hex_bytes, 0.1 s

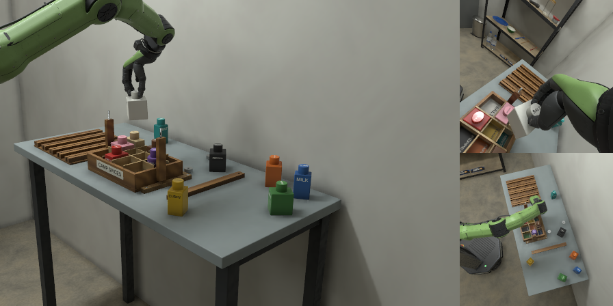R -282 312 1506, 2 100 1, -76 1 65, 23, tips 15 26 124, 23 64 125, 6 64 125, -10 43 56. Base. Camera 557, 1 32 95, 100 -4 0

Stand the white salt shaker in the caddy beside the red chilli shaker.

8648218037F580E776EAE800800800800800800800800800800800800800800800
